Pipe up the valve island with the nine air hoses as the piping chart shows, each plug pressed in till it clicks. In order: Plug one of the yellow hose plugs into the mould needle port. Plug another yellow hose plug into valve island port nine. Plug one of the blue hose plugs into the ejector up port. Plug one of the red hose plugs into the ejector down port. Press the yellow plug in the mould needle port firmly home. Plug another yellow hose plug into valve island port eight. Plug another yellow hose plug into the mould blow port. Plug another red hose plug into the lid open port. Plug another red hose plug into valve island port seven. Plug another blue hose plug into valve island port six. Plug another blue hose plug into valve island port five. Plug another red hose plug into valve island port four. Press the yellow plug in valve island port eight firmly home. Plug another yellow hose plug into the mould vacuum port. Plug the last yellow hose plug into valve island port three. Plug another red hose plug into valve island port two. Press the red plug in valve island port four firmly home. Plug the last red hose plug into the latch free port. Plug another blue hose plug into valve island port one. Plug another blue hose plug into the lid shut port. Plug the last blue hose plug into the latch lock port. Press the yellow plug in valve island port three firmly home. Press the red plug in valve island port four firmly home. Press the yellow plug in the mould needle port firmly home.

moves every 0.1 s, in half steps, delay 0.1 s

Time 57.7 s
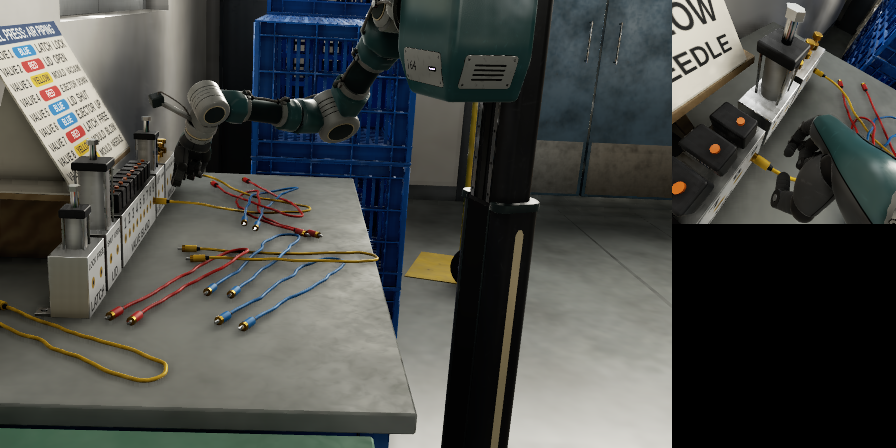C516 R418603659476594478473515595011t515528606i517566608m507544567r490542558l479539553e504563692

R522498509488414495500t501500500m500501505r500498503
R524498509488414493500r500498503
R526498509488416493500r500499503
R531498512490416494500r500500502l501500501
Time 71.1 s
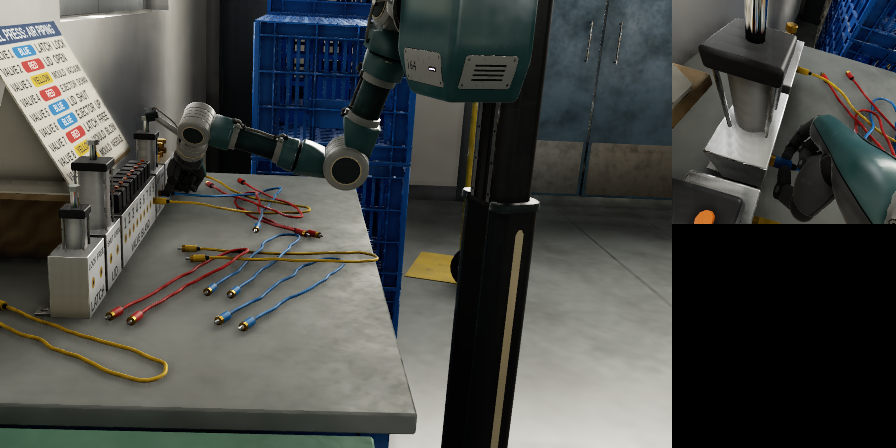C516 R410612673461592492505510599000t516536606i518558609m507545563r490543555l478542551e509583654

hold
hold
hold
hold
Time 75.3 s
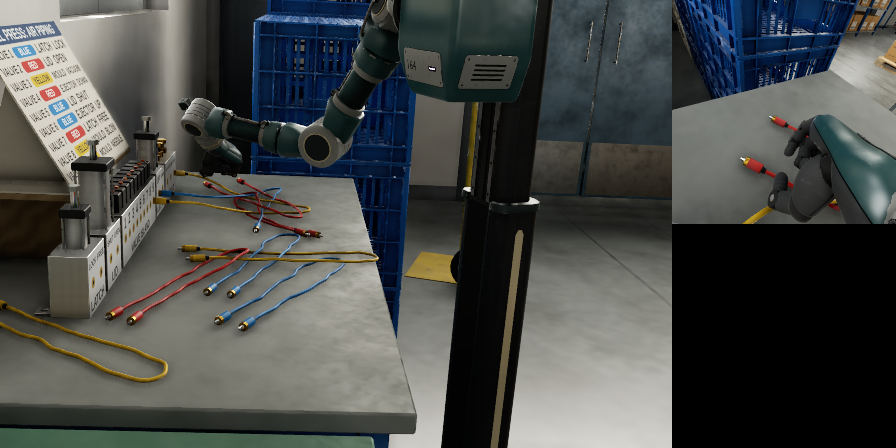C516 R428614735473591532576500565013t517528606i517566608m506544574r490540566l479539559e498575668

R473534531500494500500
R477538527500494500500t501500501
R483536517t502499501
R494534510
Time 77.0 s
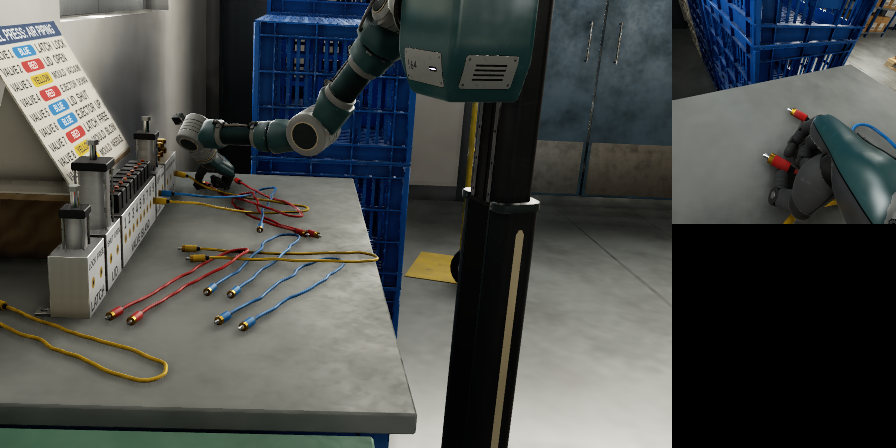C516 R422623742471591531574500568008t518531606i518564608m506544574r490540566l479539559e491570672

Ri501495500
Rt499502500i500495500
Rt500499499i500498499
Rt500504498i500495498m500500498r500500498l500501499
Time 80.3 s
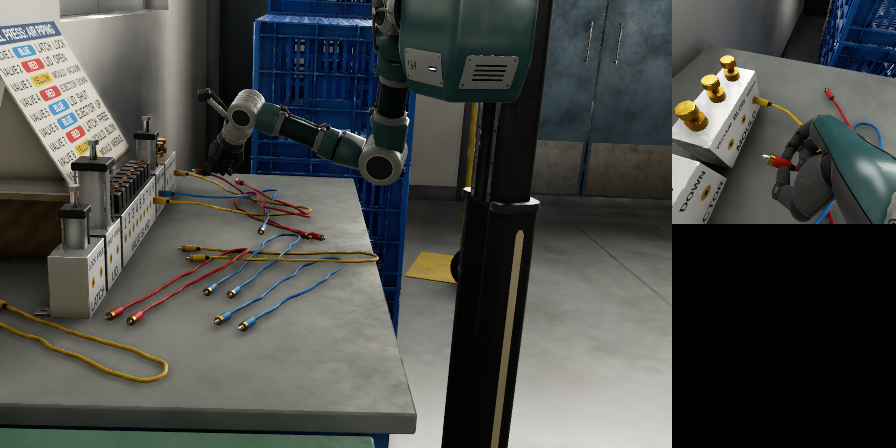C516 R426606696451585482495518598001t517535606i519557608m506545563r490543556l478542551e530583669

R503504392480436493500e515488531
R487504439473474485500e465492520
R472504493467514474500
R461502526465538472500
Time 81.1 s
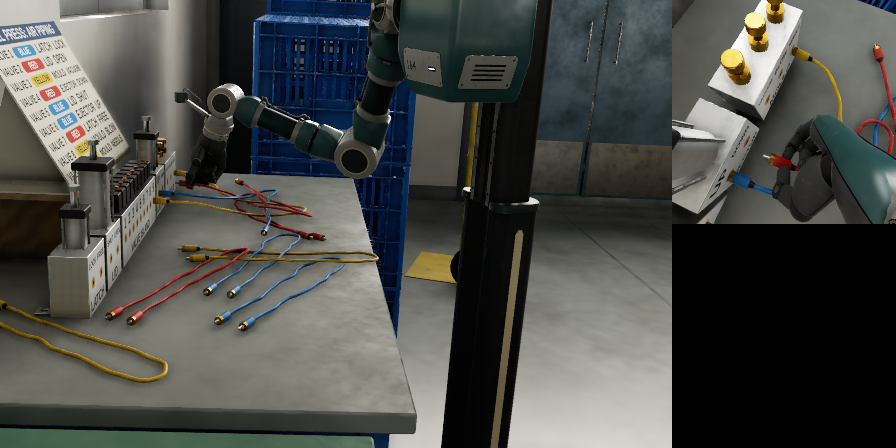C516 R419610684467579449493552585000t517536606i519557608m506545563r490543556l478542551e517580671

Rt504523484i505477483
Rt504520488i505480487m500501499r500501499
Rt503516491i503484490m500501498r500501498l500501499
R502498500t503513493i503486492m500501499r500501499
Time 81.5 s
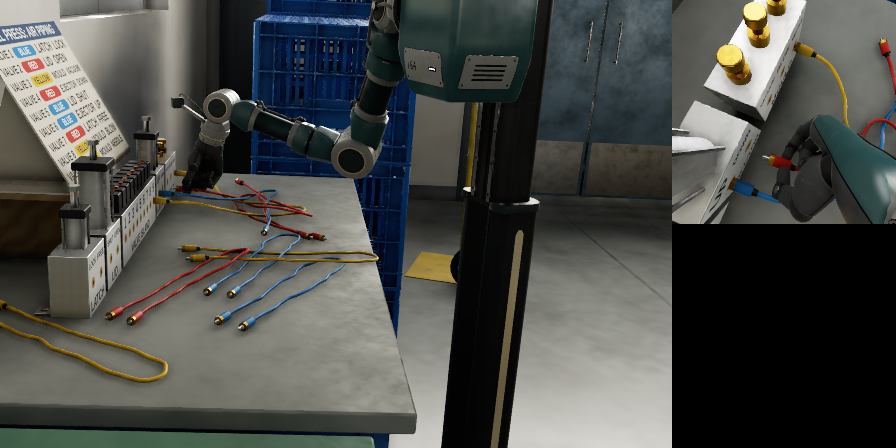C516 R418612684467579449495553585001t517535606i518557608m506545562r490544556l478542551e515580670

hold
Rm500499501r500500501l501500501
hold
hold
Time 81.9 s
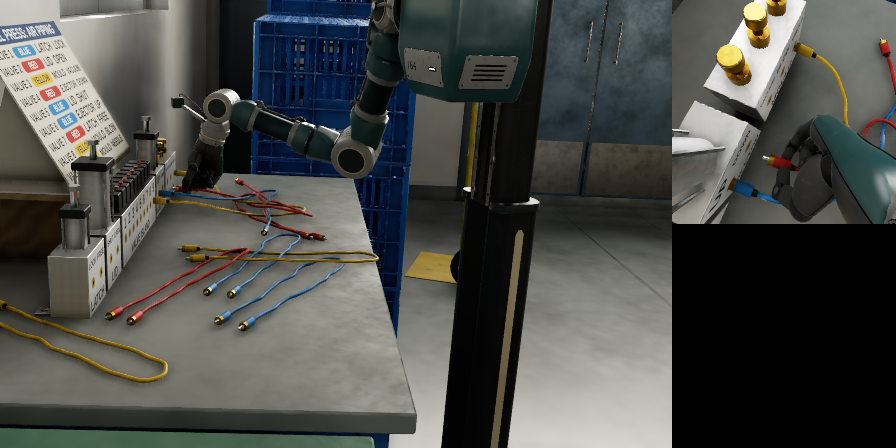C516 R417612684467579449495553585001t517535606i518557608m506545562r490544555l478543550e515580670

hold
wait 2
R492500500500506496500
R482500499500510492500
R476498499500510490500
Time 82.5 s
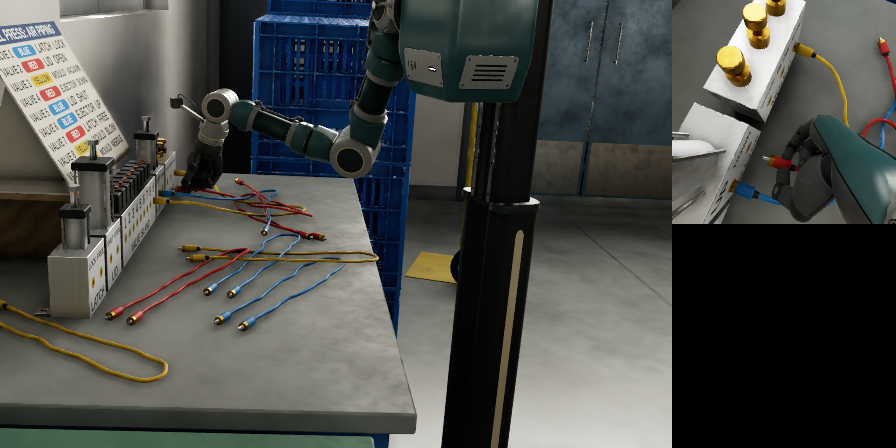C516 R416613684467580449498553585001t517535606i518557608m506545562r490544556l478543551e515580670

R478498499
R484498499
R488498499500502500500
R490496498
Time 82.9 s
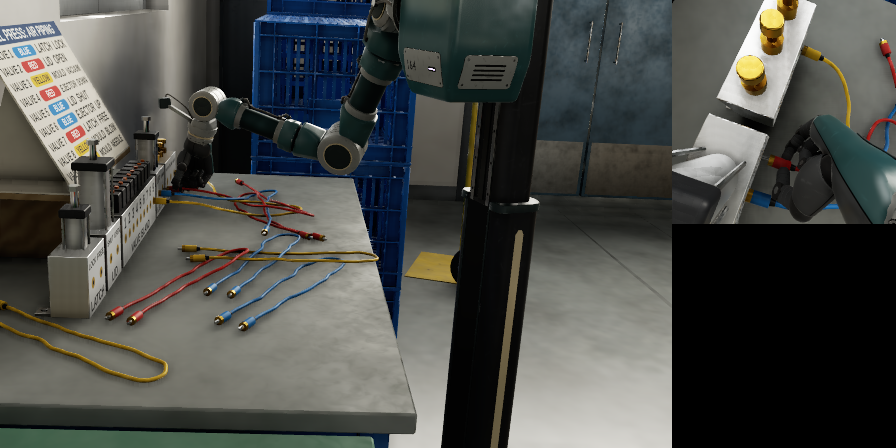C516 R412613684468581450502553585001t517535606i518557608m506545562r490544556l478543551e508578670

R492496496
R492496496t504516491i504484490r500499500l500499500
Rt504519489i504482487
Rt505521487i505479485
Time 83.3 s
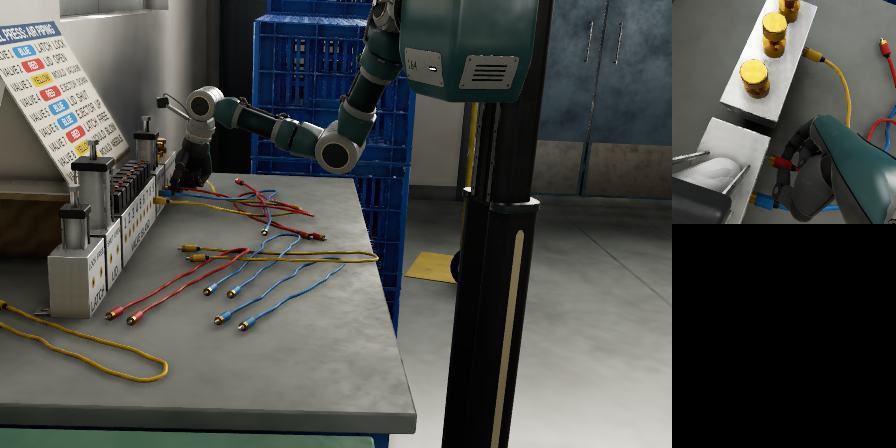C516 R411612685468581451504553585001t516535606i518557608m506545562r490543556l478542551e506578670

Rt505524485i505477483
Rt506526482i506476480
R494498496t506527481i506475479
R488496493
R482496493
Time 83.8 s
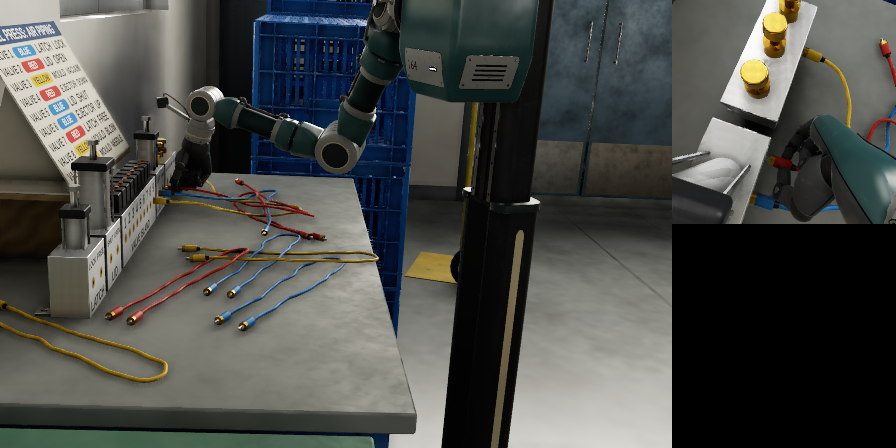C516 R411613685468581451503553585001t516535606i519557608m506545562r490543556l478542551e506578670

R478494493
R476494491
R476494491
R478496491
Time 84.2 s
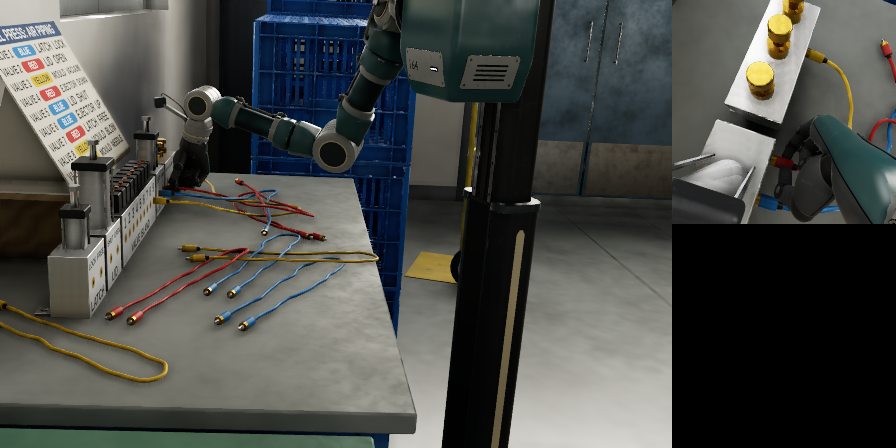C516 R409612685468581451504553585000t515536605i518558608m506545562r490543556l478542551e504577669

hold
R488494493
R498496496
R502498498
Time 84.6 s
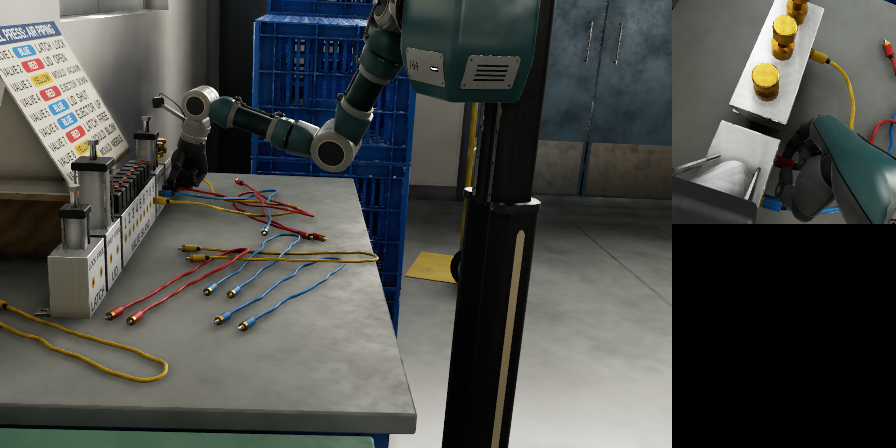C516 R409612684468581451504553585000t514537605i518558608m506545562r490543556l478542551e503577669

hold
hold
hold
hold
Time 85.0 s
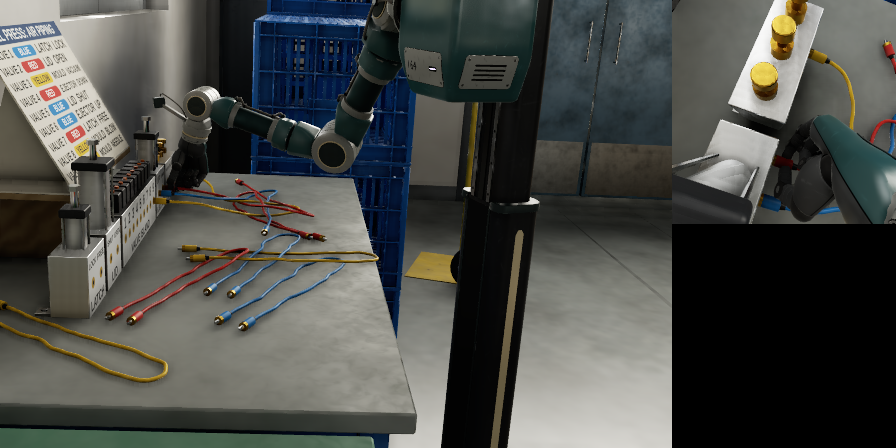C516 R409613684468581451503553585000t515537605i519558608m506545562r490543556l478542551e504577669

hold
hold
hold
hold
Rt504520487i504479486
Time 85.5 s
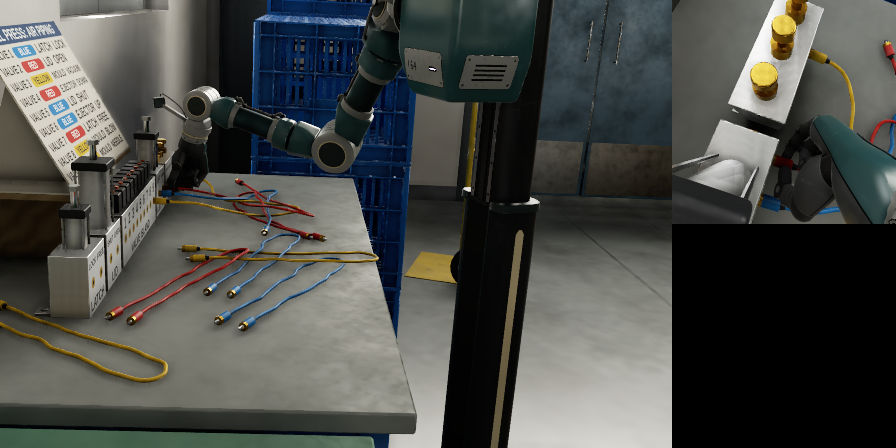C516 R409613684468581451503553585000t515537605i519558608m506545562r490543556l478542551e505577669

Rt501507496i501492496
Rt500499500i500500501
Rt500499500i500501500
Rt501498500i500501500
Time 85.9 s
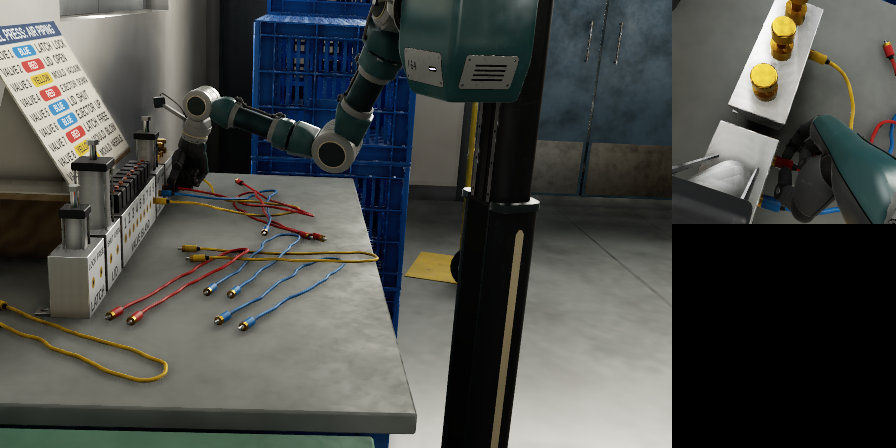C516 R409612685468581451503553585002t515535606i518559609m506545562r490543556l478542551e504577669

Rt501497500i500501499
Rt501494500i500505499m500499502r500499501l500499501
Rt501493502i499507499m500499506r500498504
Rt501495501i499507499m500500507r500499504l501498505
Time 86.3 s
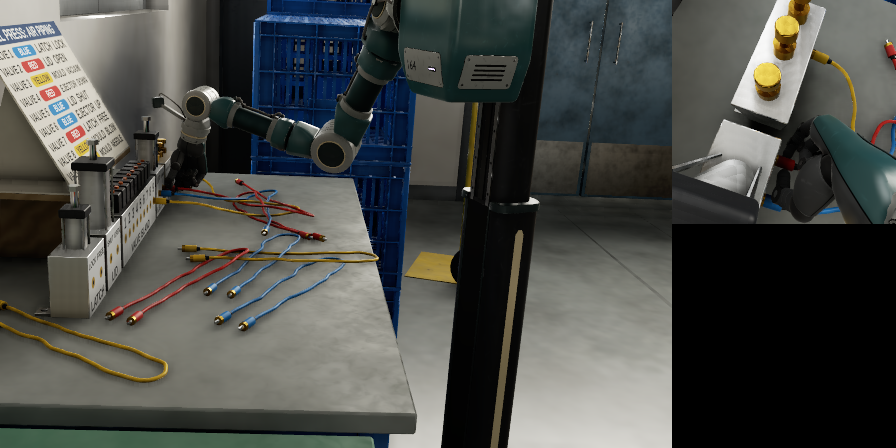C516 R408612684468581451503553585008t516531606i518563608m506544563r490542557l478541551e504577669

Ri499502500m500501507r500499507l501499504
R506496500m500500506r500499505
R516482509t501500500m500499505r500499505l501500505
R529466519i500499500r500500502
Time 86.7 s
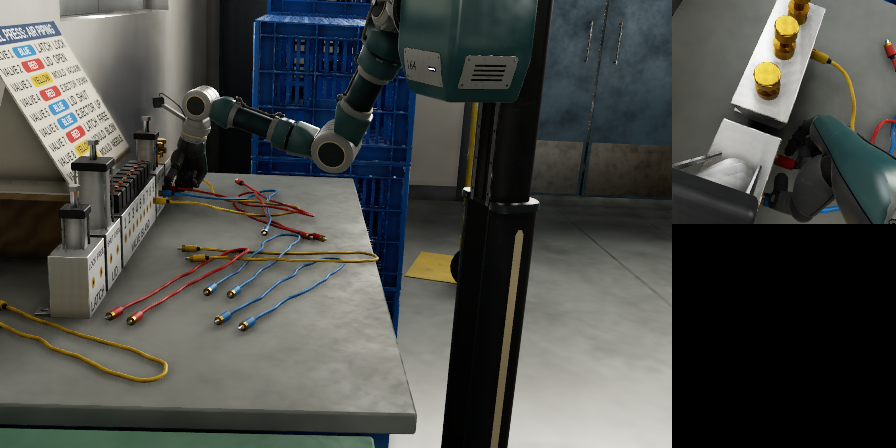C516 R409612684468581451503553585014t516527607i517567608m506544571r490541563l478540555e504577669

R544446534r500500502
R554438541l500500501e530494537
R554434541
R550440536
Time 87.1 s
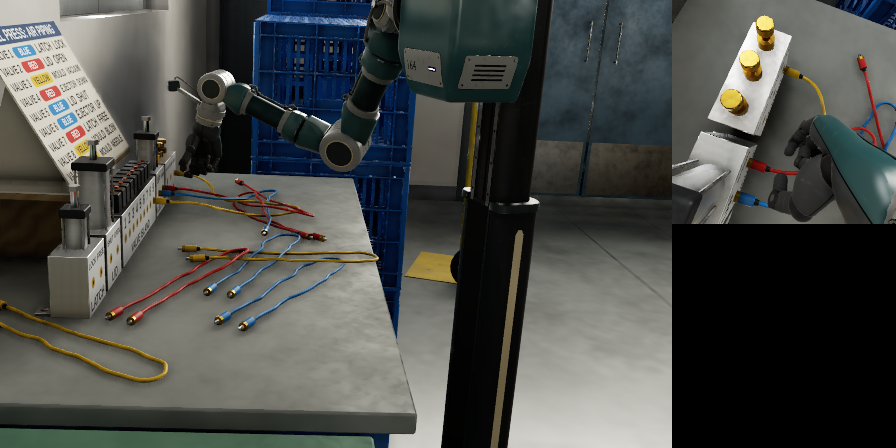C516 R418602691468581451503553585013t517527607i517566608m506543574r490540566l479539559e509577674

R541450528
R531460521
R519476513
hold
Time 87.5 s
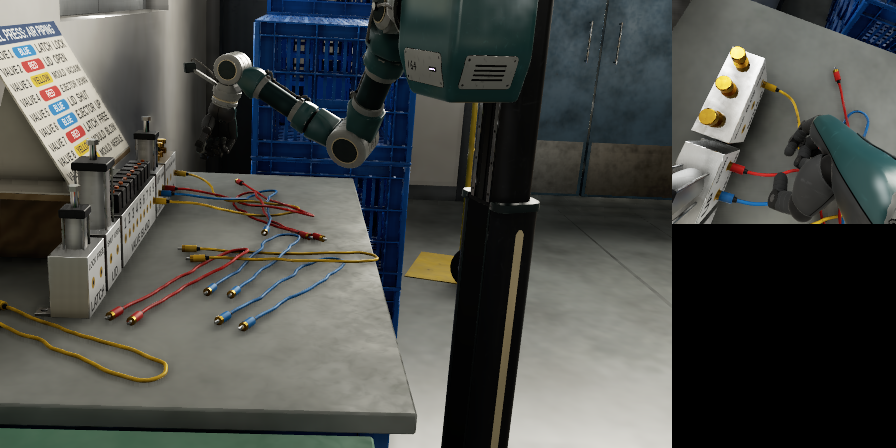C516 R425592696468581451503553585013t517527607i517566608m506543574r490540566l479539559e513576678

hold
hold
Rt500500501i499501502
Rt501494509i498509511
Rt501480517i497523517
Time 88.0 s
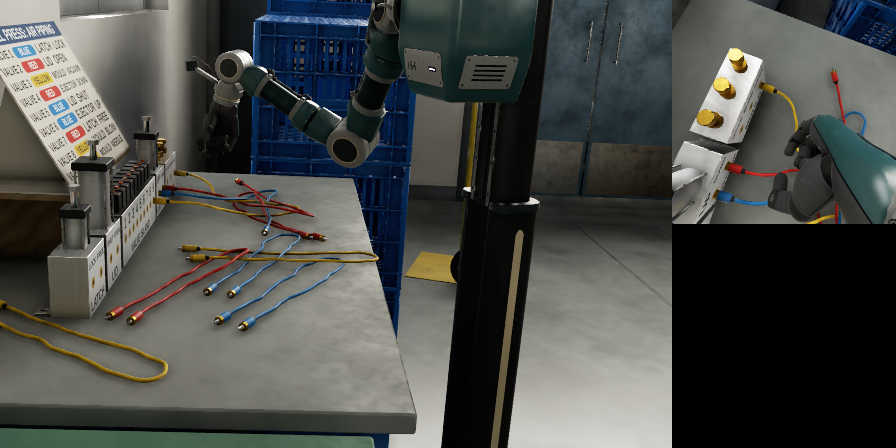C516 R425592697468581451503553585013t517527607i517567609m506543574r490540566l479539559e513576679

Rt500468516i498532514
Rt498468508i500526506
Rt497478500i501516498
hold
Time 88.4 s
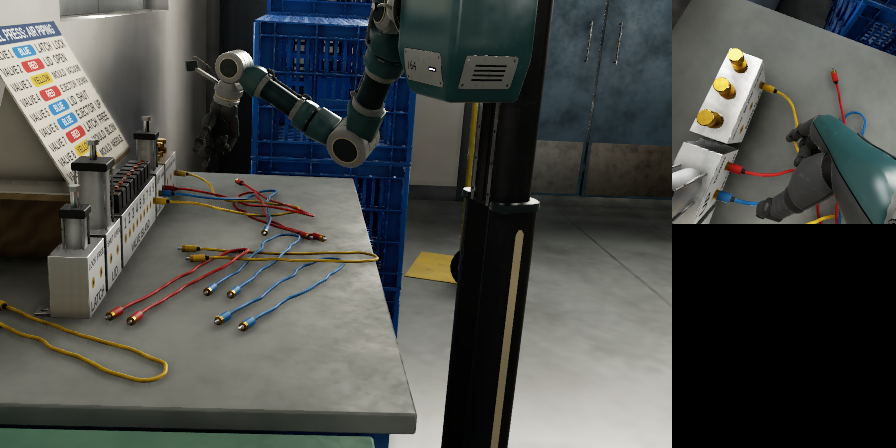C516 R425592697468581451503553585063t517494625i515601625m506543574r490540566l479539559e513576679

hold
Ri500502500
hold
hold
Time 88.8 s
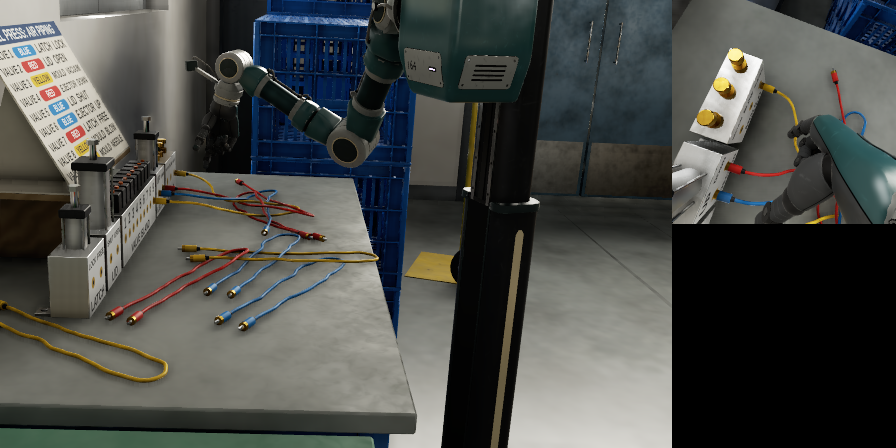C516 R425592697468581451503553585072t515488623i515606623m506543574r490540566l479539559e513576679

hold
R497500526514502507500t500509501i500496501
R489504556529504515500t500514502i500490502
R482506587543504524500t500515501i500488502
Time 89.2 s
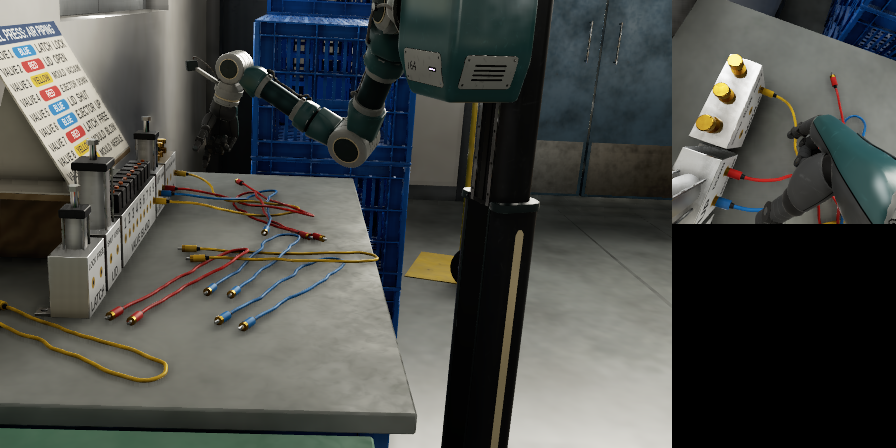C516 R424593700465583456502548588066t515492624i515603624m506543574r490540566l479539559e514576679

R479510603551504530500t500512500i500486501e543496520
R477514605551502532500t500510500i500488500
R478520591547500530500t500512500i500490500
R479530559531500519500t500514500i500490500
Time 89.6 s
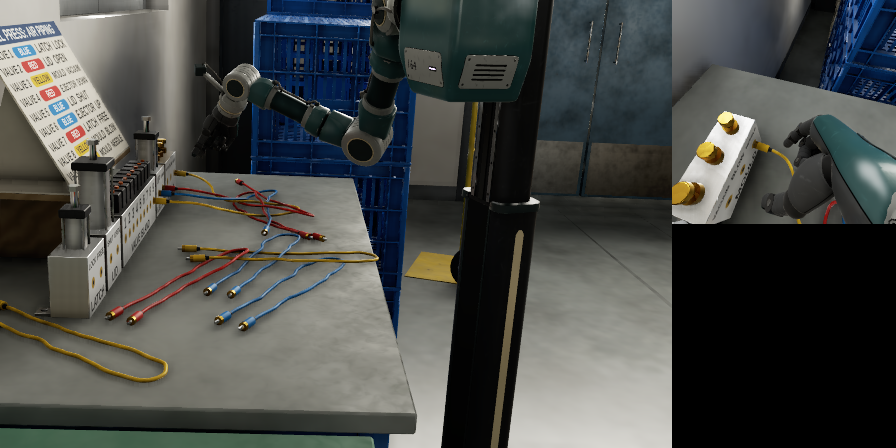C516 R420595718451585480498522598045t515506624i515588626m506543574r490540566l479539559e521575683

R481540527518500511500t500511500i500489500
R488530507t500509500i500489500
Rt500508500i500488500
Rt500509500i500488500
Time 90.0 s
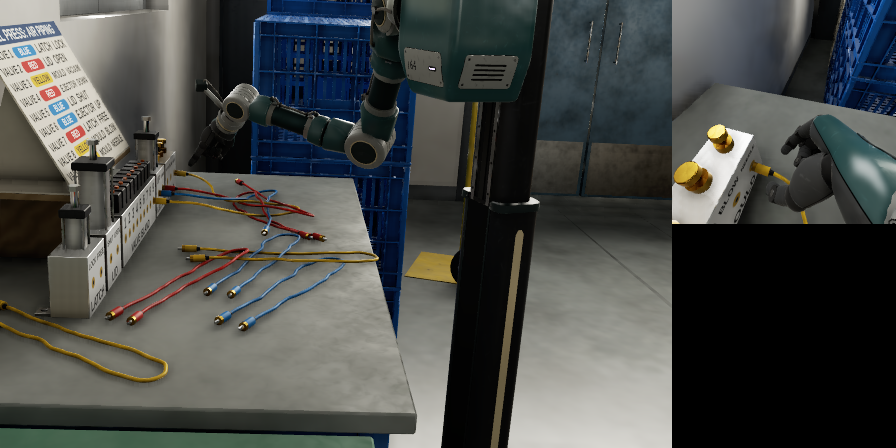C516 R415601727444582492496507600023t515521625i515574626m506543574r490540566l479539559e523576681

R502498498t500505500i500493500
Rt500504500i500495500
Rt500503499i501494499
R498504498t500502500i500498500
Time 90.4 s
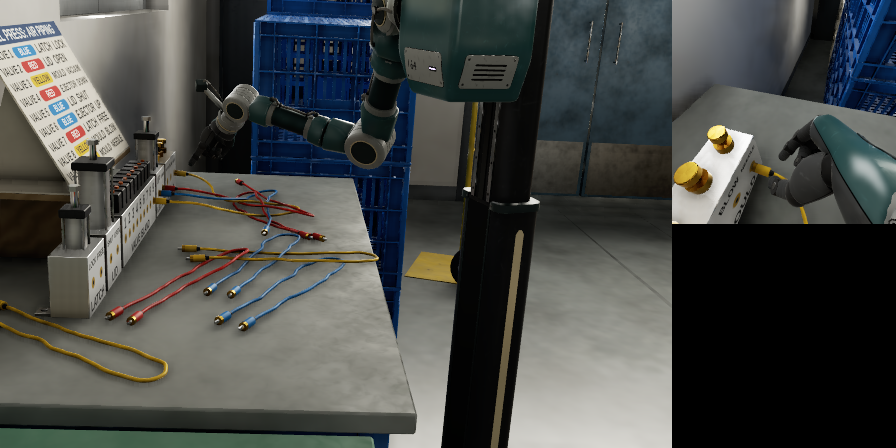C516 R415601727443582492496507600012t515527625i515566626m506543574r490540566l479539559e523576681

R494512498t500502500
R490522498
R490528498
R494530500
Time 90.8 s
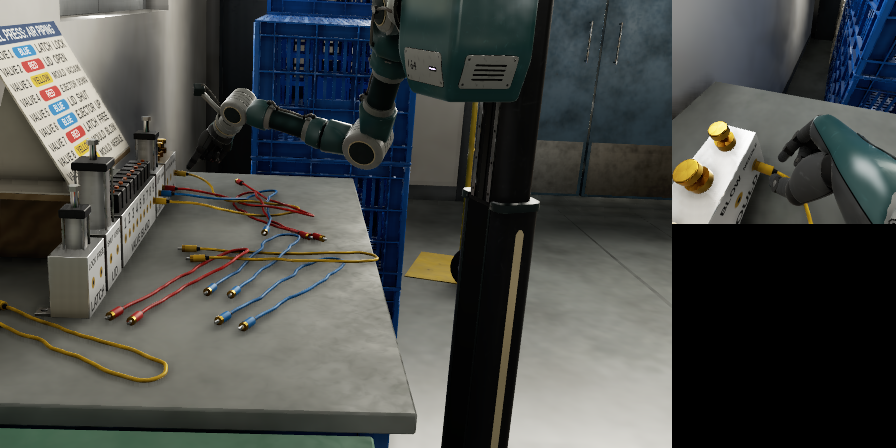C516 R414605727443582492496507600008t515530625i515563626m506543574r490540566l479539559e522576680

R498526500
R500518498e500498504
Re500498506
hold
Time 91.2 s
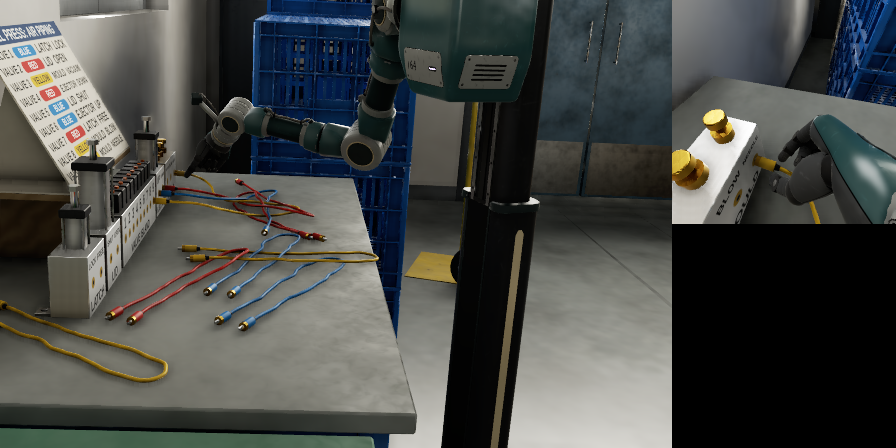C516 R413609727443582492496507600008t515530625i515563626m506543574r490540566l479539559e521577679

hold
hold
Rt500505500i501493500
hold
Rt500505500i501493500
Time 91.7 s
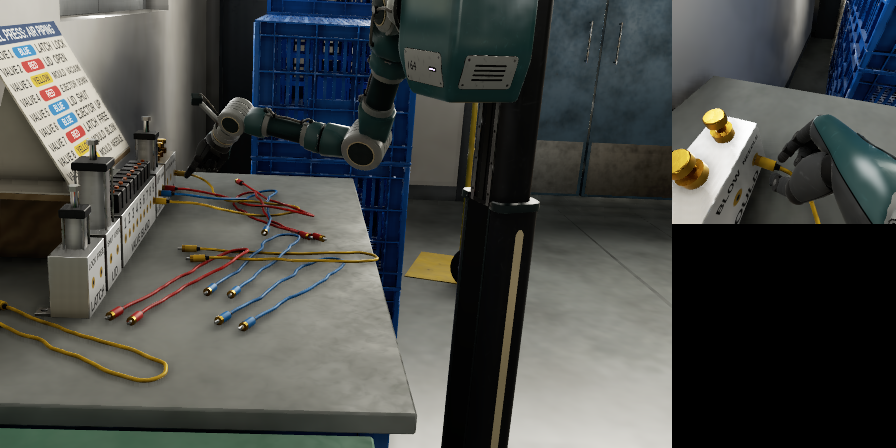C516 R413609727443582492496507600005t515532625i516561626m506543574r490540566l479539559e521577680

Rt500505500i501493500
Rt500505500i501493499
Rt499503500i500498499
Rt501518493i503480492m500500499r500500499l500500499
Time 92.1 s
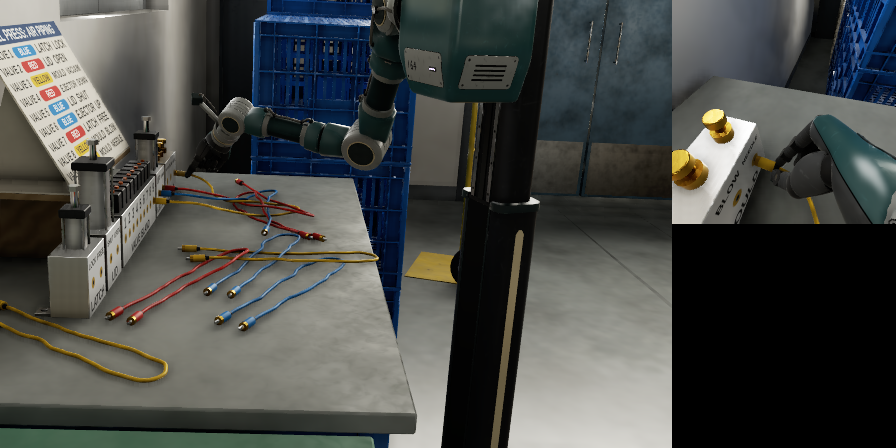C516 R413609727443582492496507600000t516536625i516556627m506543574r490540566l479539559e521577680

Rt504534483i507464481m500500497r500500497l500500497
Rt504536481i507462479
Rm500500497r500500497l501500497
R500498498t505541477i508460474m500500497r500500497l501501498
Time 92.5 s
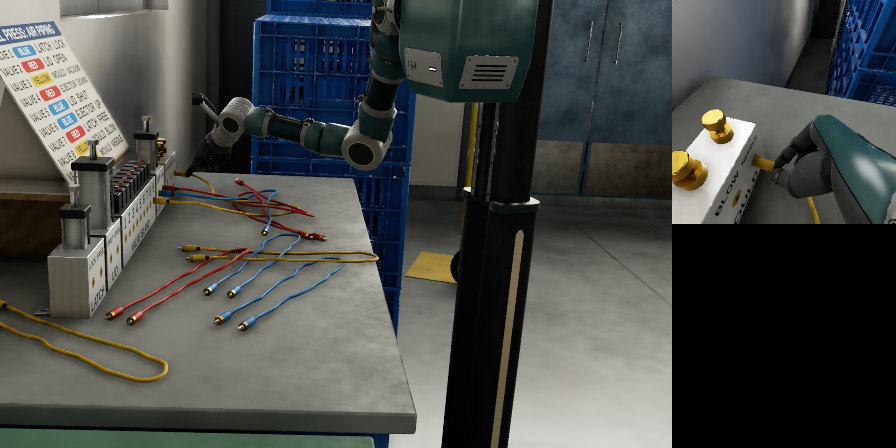C516 R413609727443582492496507600000t515537625i517553626m506543571r490540563l479539557e521577680

R498496498t506545472i510456469m500500497l501501498
R492494498t507548468i511453464m500500497r500500497l500500498
R488492497t508549466i512451461m500500497r500500497l500500498
R484492495m500500497l500500498
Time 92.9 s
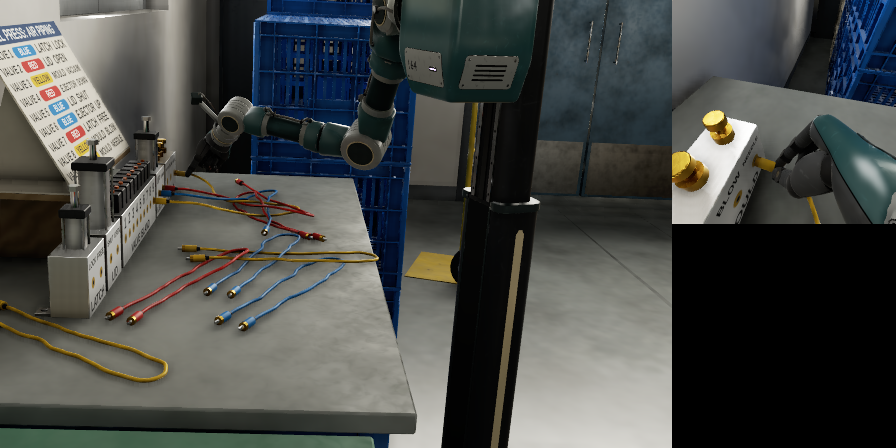C516 R413609727444582492497507600000t515539624i516554626m506543568r490540560l479540554e521577680

R480492495m500500497r500501497l500501498
R480494495t508543471i512452465m500500497l500501498
Rt507539476i511456470m500501498
R490500496t506534480i509459475r499502499
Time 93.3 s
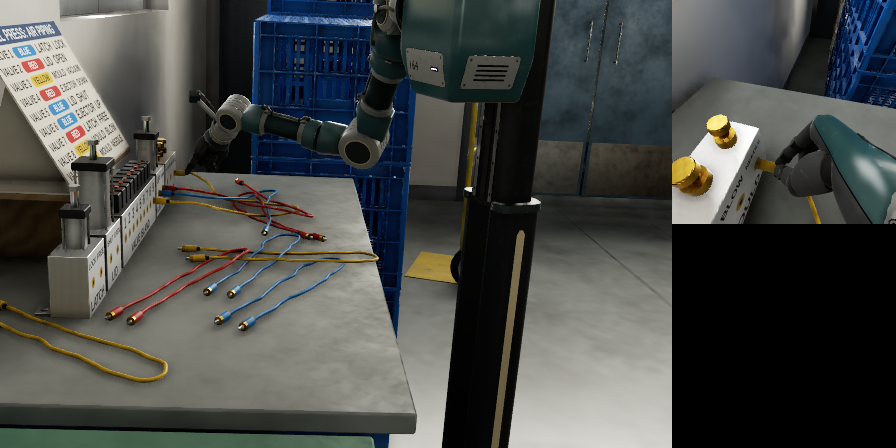C516 R412608727444582493497507600000t514542623i516554626m506544565r490541557l479541552e519576680

R500502496t506530484i508463479m500501500r499502500
R504504496t505525487i507468483m500500502r499501501l500500501
Rt504521491i505473488r500500502l500500502
Rt503516494i504479491m500500503r500499502
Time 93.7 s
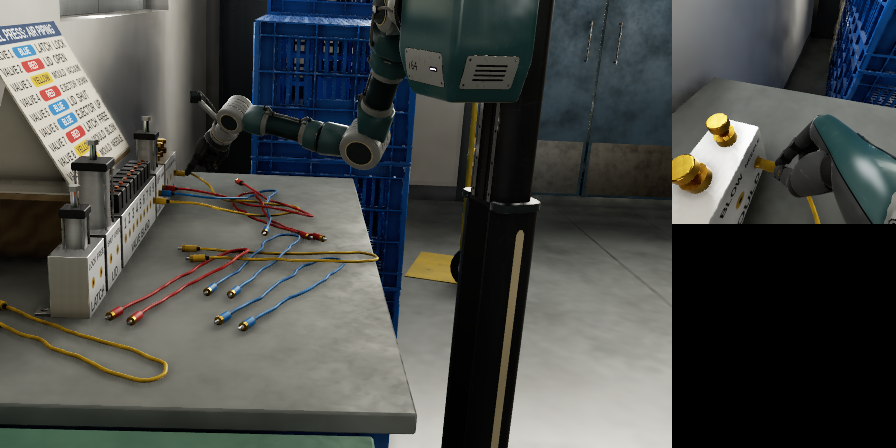C516 R412608727443582492496507600000t514541623i516553626m506544564r490542557l478541552e520576680

Rt503512496i503484494m500500503r500499502l501499502
Rt502507498i501490497m500499503r500499503l501499502
hold
Rm500500503l500500502
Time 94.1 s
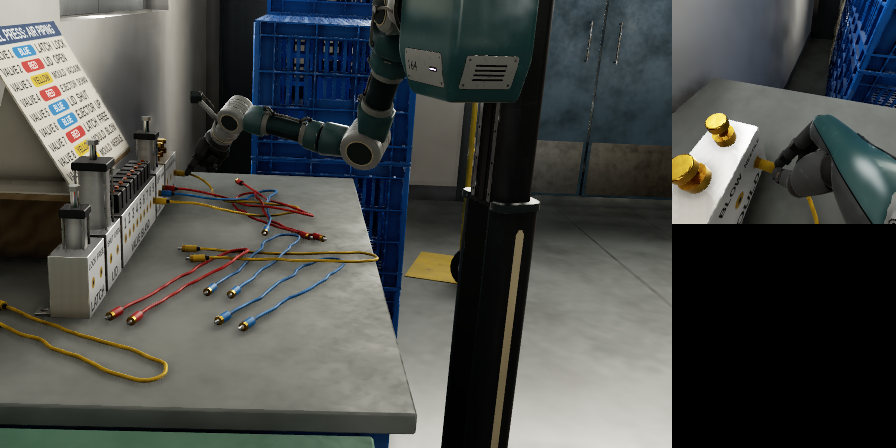C516 R412608727443582492496507600000t515539624i516552626m506544568r490541560l479540554e520577680

Rt501506498i501493498r500500502l500500502
Rt501500499i500501499m500500503r500500502
Rt500493500i499509500m500500504r500500502l500500502
Rt500491500i498513500r500500502
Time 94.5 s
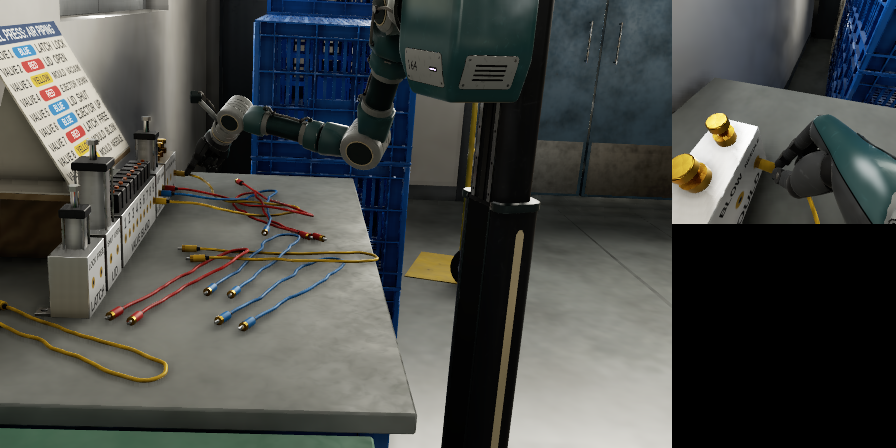C516 R412608727443582492496507600000t515538624i516553626m506544571r490541563l478540557e520577680

Rt500491500i499513498r500500502l500500502
Rt500496500m500500501r500500502
Ri500502499
Ri500499501r500499501l501499501
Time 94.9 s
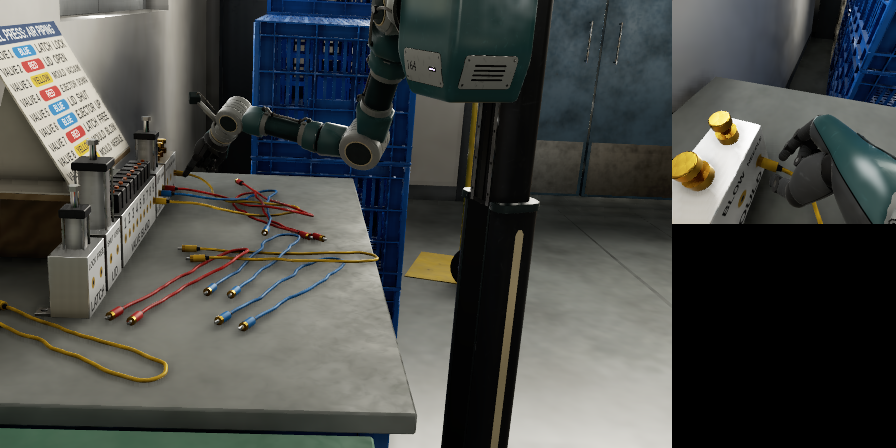C516 R412609727443582492496507600010t515530624i515565624m506544574r490541565l478540558e520577680

hold
hold
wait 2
R508486500
R516468501
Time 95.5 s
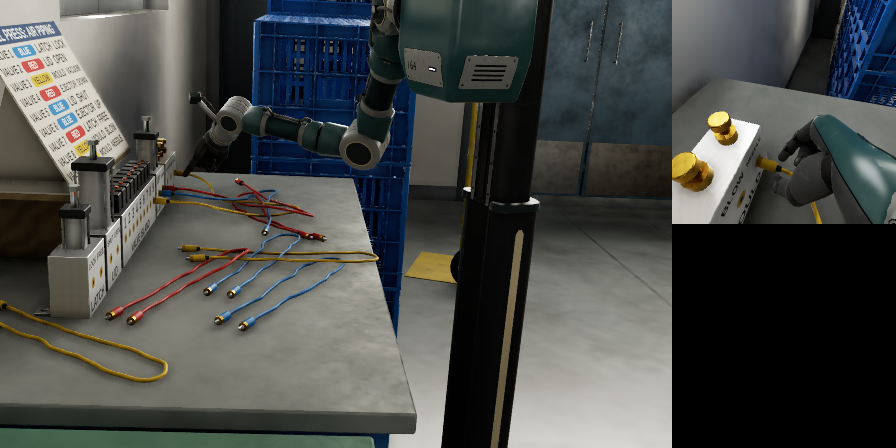C516 R412609727443582492496507600009t515530624i515564625m506544574r490540566l479539559e520577680

R530454501
R544450500
R550454500
R544462500e537494514
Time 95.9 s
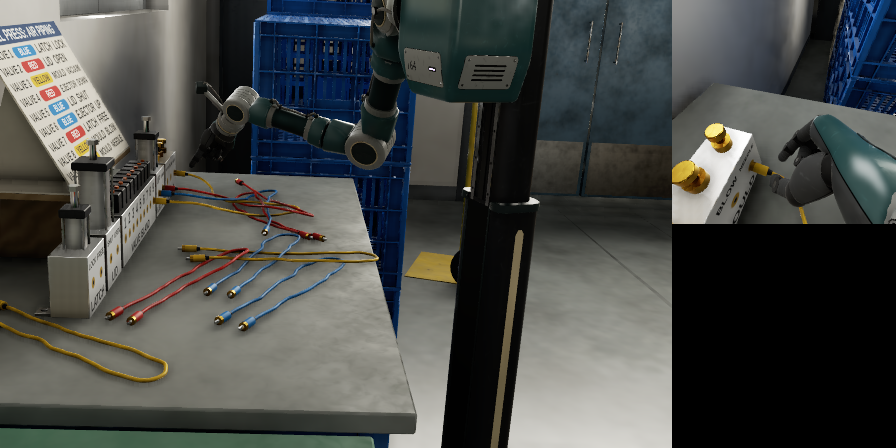C516 R417601727443582492496507600009t515530624i515564625m506544574r490540566l479539559e524576681

R530476499
hold
hold
hold
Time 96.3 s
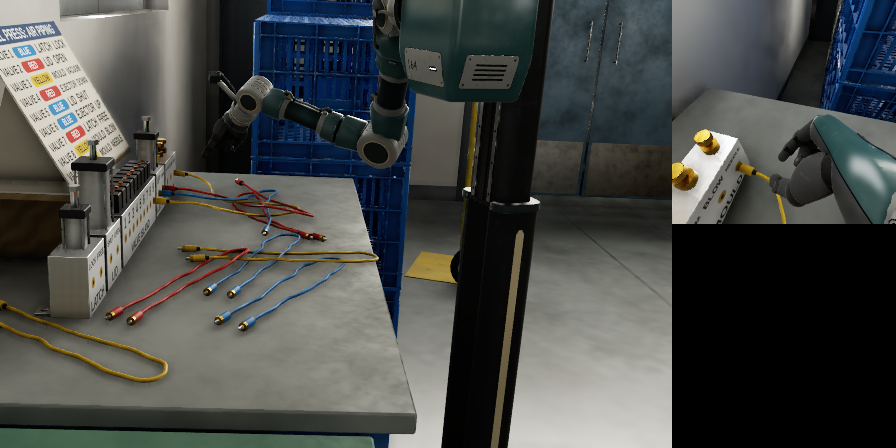C516 R423596727443582492496507600009t515530624i515564625m506544574r490540566l479539559e530576683

hold
R502498498
hold
Rt500499501i499502501
Rt500489502i499513502
Rt500474502i499528501
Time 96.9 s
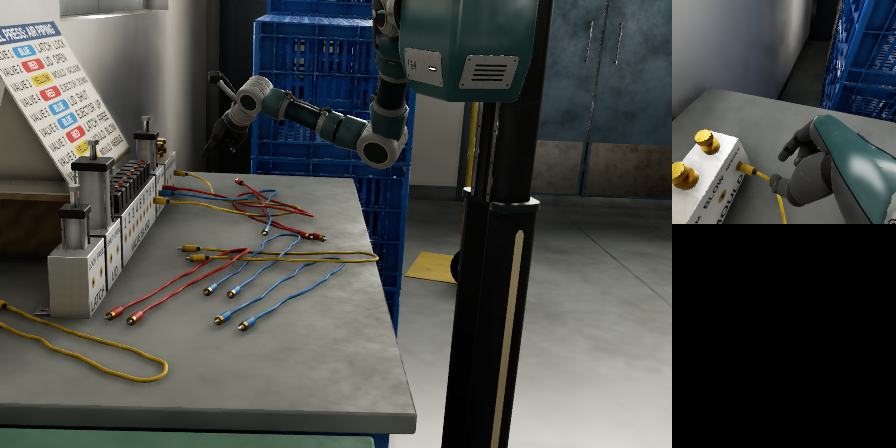C516 R423596727443582492496507600009t515530624i515564626m506544574r490540566l479539559e530576683

Rt500464499i500536498
Rt501468497i501529496
Rt500480496
hold
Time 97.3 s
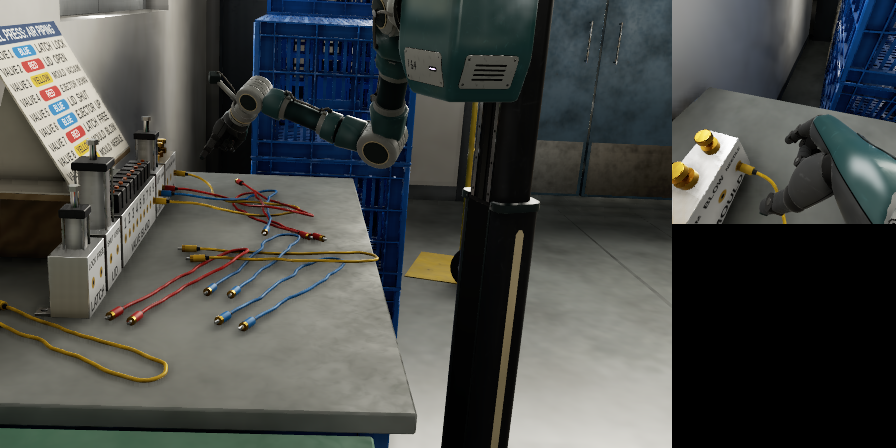C516 R423596727443582492496507600054t515501626i514596626m506544574r490540566l479539559e530576683

Rt500497499
hold
hold
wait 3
R507502470t500508502i500497501
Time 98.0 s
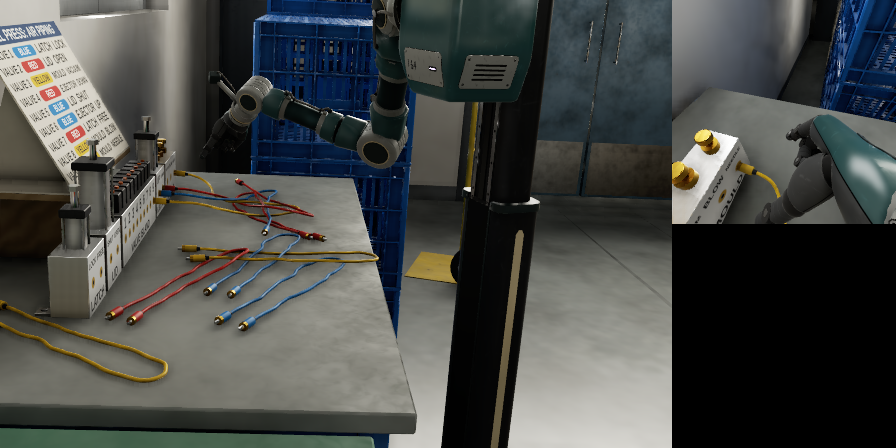C516 R423596727443582492496507600070t515488623i515602625m506544574r490540566l479539559e530576683

R513504439502500498500t500513502i500492501
R519510403502498496500t500515500i500489500
R520510383502498496500t500512496i500491498e520524453
R522514369502498494500t500510492i500491492e521524447
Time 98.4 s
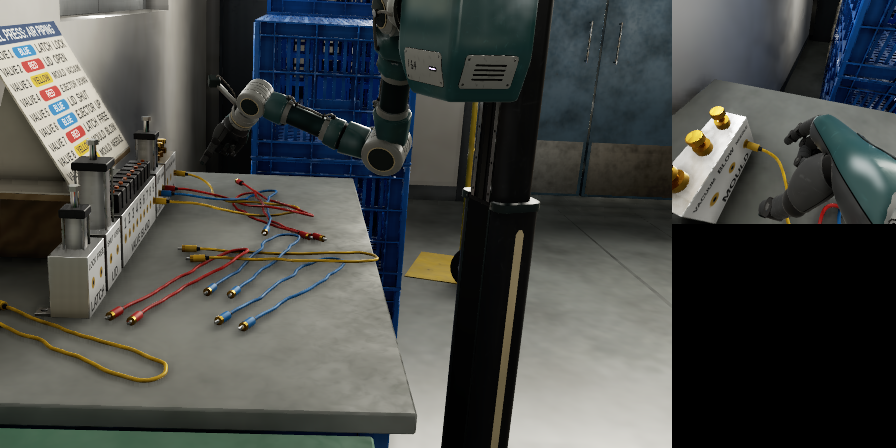C516 R426598714445583492495506600051t515502624i515592626m506544574r490540566l479539559e532579677

R524514365502498494500t500512484i500489484e519522443
R525514361502498494500t501510486i501489484e515522439
R525514361502498494500t501511489i501490489e514512465
R523514361502498494500t501511496i501490496e505504484
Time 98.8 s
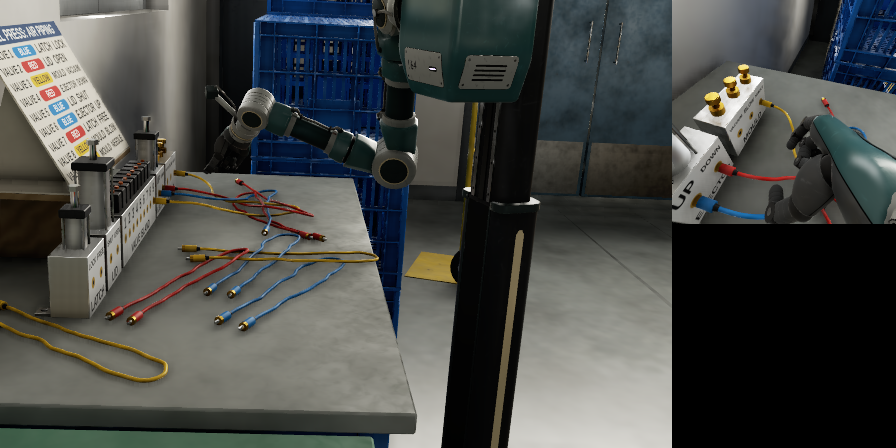C516 R430600687448585494495504600031t516515609i516578609m506544574r490540566l479539559e536583666

R525514363502498494500t501508499i501490500e498502492
R525516361502498494500t500503500i500495500e489506481
R525516361502498494500i501496500e479506477
R525514361502498494500e467506480
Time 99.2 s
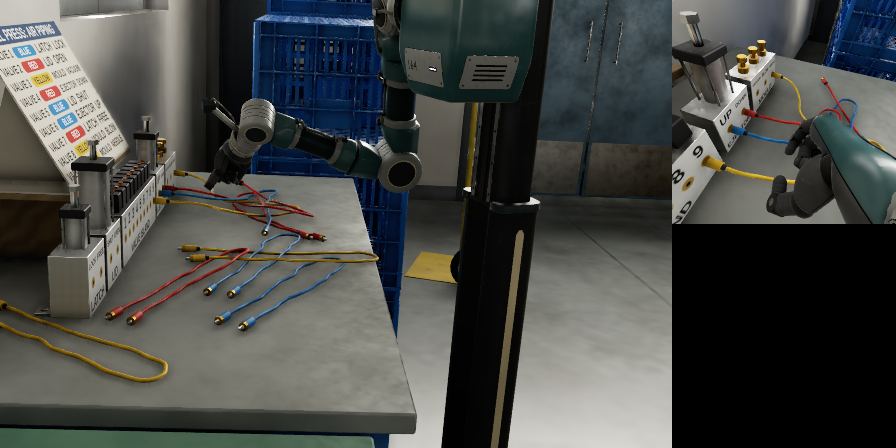C516 R435603660451587495494503600017t517524607i517568608m506544574r490540566l479539559e537585662

R525514363502498492500t500501500i500498500e463508468
R524516365502498492500t501504500e469512442
R524516365502498494500t500502499i500497499e478512421
R522516375502498494500t500507497i501493497m500500497r500501498l500500498e484508421
